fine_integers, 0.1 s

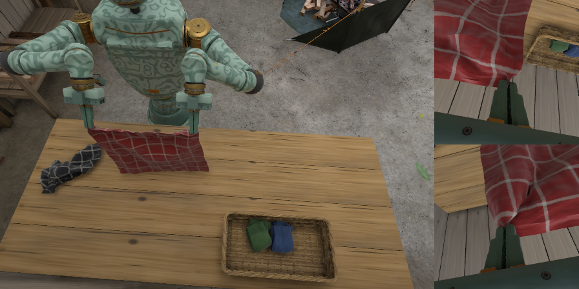R 559 -88 1196, 64 0 -77, -1 100 -1, 2. L 557 267 1199, 67 0 -74, 0 100 0, 2. Base. Camera 988 364 1900, -48 -2 -88, -6 100 1
55851,-8778,119616,-91,24503,-38,198,55695,26726,119867,57,24028,10,172,0,0,0

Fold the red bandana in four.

56298,-6883,120981,-103,24246,-109,0,56148,28589,121238,55,23795,8,0,-5,-18,1
